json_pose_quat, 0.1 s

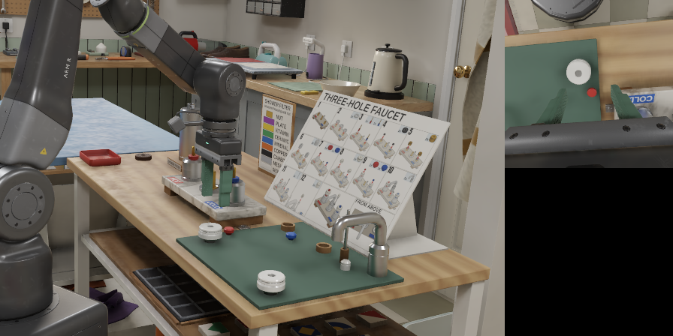R 456 -127 96, 0 0 -100, 46 89 0, 64. Base. Camera -631 -896 495, 82 52 -25, 55 -84 6
{"arm": {"position": [0.456, -0.127, 0.096], "rotation": [0.000, -0.237, -0.972, -0.001], "gripper": 0.064}, "base": [0.000, 0.000, 0.000]}

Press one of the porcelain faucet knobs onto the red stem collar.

{"arm": {"position": [0.437, -0.134, 0.071], "rotation": [0.002, -0.237, -0.971, 0.001]}}
